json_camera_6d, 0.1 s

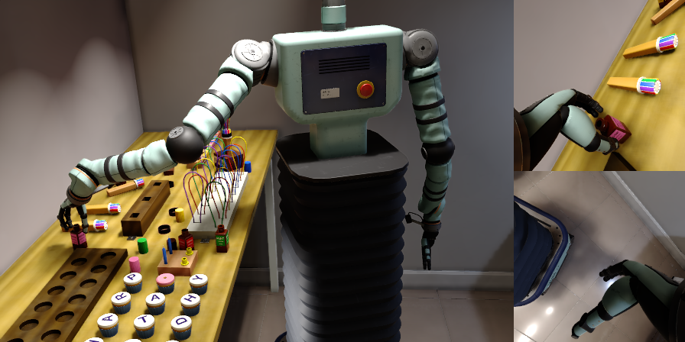R 576 311 1903, -8 92 -39, 20 40 89, 81, tips 13 -10 103, 18 89 104, 3 90 105. L -503 157 1573, 6 92 38, 86 14 -49, 49, tips 12 -8 104, 17 -70 105, 3 -70 105. Base. Camera 1588, -6 -93 -37
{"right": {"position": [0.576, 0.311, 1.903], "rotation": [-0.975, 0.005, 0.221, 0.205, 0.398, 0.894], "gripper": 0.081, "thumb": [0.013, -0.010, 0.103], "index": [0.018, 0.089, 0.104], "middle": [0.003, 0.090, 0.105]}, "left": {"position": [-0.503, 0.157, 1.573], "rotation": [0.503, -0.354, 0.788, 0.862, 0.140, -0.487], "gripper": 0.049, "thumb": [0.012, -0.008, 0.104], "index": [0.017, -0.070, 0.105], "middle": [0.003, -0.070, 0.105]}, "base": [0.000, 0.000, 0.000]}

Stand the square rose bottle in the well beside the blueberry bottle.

{"right": {"position": [0.575, 0.311, 1.903], "rotation": [-0.975, 0.005, 0.222, 0.205, 0.400, 0.893], "gripper": 0.081, "thumb": [0.013, -0.010, 0.103], "index": [0.018, 0.089, 0.104], "middle": [0.003, 0.090, 0.105]}, "left": {"position": [-0.502, 0.170, 1.578], "rotation": [0.498, -0.355, 0.791, 0.865, 0.139, -0.482], "gripper": 0.029, "thumb": [0.012, -0.019, 0.104], "index": [0.017, -0.058, 0.105], "middle": [0.003, -0.058, 0.105]}, "base": [0.000, 0.000, 0.000]}
